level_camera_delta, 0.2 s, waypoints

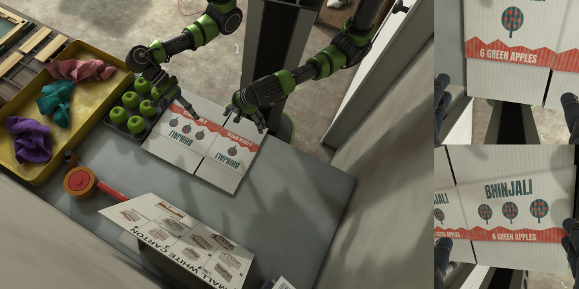R -144 936 591, 22 97 -13, -83 26 49, 126, tips 0 -75 146, 12 74 147, -12 74 147. L 90 964 563, 5 100 -3, -88 5 47, 126, tips 0 75 145, 12 -74 147, -12 -74 147. Base. Camera 1062, -1 90 44, 100 1 0

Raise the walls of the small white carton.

R498502496500500500500t500500500i500500500m500500500 L498501497500500500500 B501500500
